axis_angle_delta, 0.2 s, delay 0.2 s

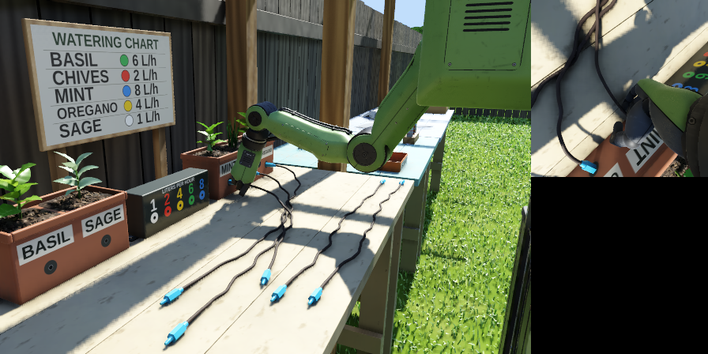R 600 -257 37, 43 -64 -64, 5 72 -70, 13, tips 17 27 106, 17 67 108, 6 44 74, -10 40 66. Base. Camera 51 750 370, 42 -87 -26, -90 -44 0

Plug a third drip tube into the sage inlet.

position: -10.9 -6.8 1.9; rotation: -0.16 -0.04 -0.99 17.6; gripper: 1.3; thumb: 0.0 0.0 0.0; index: 0.0 0.0 0.0; middle: 0.0 0.0 0.0; ring: 0.0 0.0 0.0
base: 0.0 0.0 0.0
